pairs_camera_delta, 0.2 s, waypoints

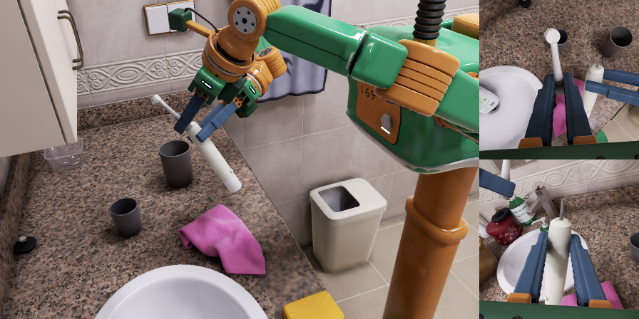R -76 -45 753, -62 68 -38, -52 0 85, 26. L -90 -61 657, -48 51 71, 34 -64 69, 11. Camera 642, -5 -83 -56

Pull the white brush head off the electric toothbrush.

R: position x=-22 y=-22 z=+34 rotation rx=+3.1 ry=+1.3 rz=+6.7 grip=-26 | L: position x=+0 y=+0 z=+0 rotation rx=-0.1 ry=-0.1 rz=+0.1 grip=-10
